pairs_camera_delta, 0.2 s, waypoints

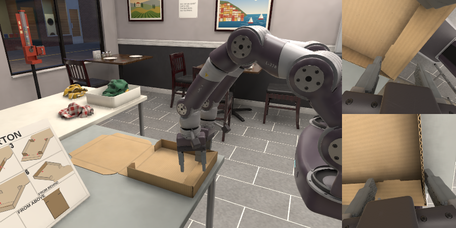R 133 170 1018, -8 98 20, 46 -14 88, 92. L 77 185 859, 9 94 32, 99 -6 -11, 64. Base. Camera 1344, -1 -93 -36

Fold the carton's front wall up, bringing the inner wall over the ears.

R: position x=+2 y=+3 z=+0 rotation rx=+0.2 ry=+0.0 rz=-0.2 grip=-1 | L: position x=+8 y=+4 z=+1 rotation rx=+0.5 ry=+9.0 rz=+1.7 grip=-5 | base forward=+0 left=+0 turn_left=+0.0
